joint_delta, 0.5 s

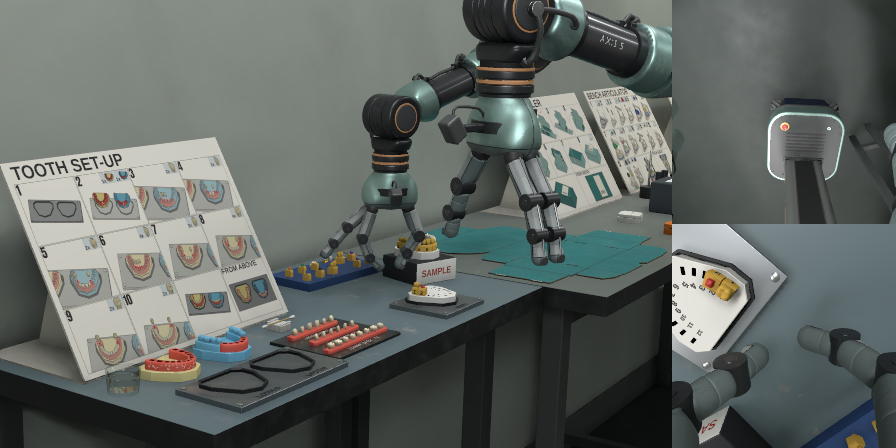R joints -24 36 97 35 -72 31, 284 -420 890, -1 1 -100, 89 -45 -1, 61, tips 0 -19 145, 12 17 145, -12 102 129. L joints 31 -12 73 -11 -105 94, 572 144 1061, 0 0 -100, 0 -100 0, 126, tips 0 75 145, 12 -74 147, -12 -74 147. Torso joints 945. Base. Camera 1363 995 1293, -56 -81 -19, -83 56 2

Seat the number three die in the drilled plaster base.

R605560321596537885500t500500500i500500500m500500500 L500500501500500500500 B500500500
